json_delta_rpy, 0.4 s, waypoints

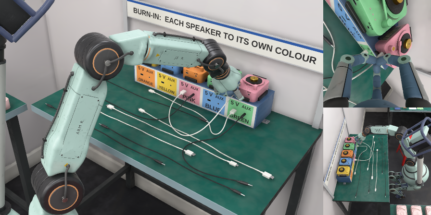R 612 -199 124, 62 -8 -78, 38 -84 39, 0, tips 0 -9 133, 5 3 131, -9 4 133. Base. Camera -480 -704 828, 67 50 -54, 60 -80 1

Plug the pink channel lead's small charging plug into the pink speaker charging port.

{"arm": {"position": {"x": -4.1, "y": 0.2, "z": -0.7}, "rotation": {"roll": 0.1, "pitch": -0.2, "yaw": -0.2}, "thumb": {"thumb_x": 0.0, "thumb_y": 8.5, "thumb_z": -4.9}, "index": {"index_x": -5.4, "index_y": -2.9, "index_z": -4.1}, "middle": {"middle_x": 9.2, "middle_y": -4.9, "middle_z": -6.2}}, "base": {"forward": 0.5, "left": 0.0, "turn_left": 0.0}}
